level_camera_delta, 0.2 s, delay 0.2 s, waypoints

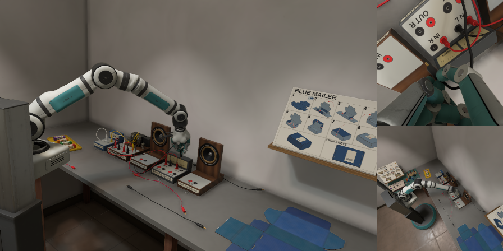R 12 605 1455, 9 93 35, 58 -33 74, 21, tips 0 24 110, 7 -5 144, -16 -19 81, -6 5 144, -16 -6 147. Base. Camera 787, 3 30 95, 100 -9 0

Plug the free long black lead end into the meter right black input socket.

R513519523517506504499t500505490i489507492m503502513r509491492l500501500 B500500500
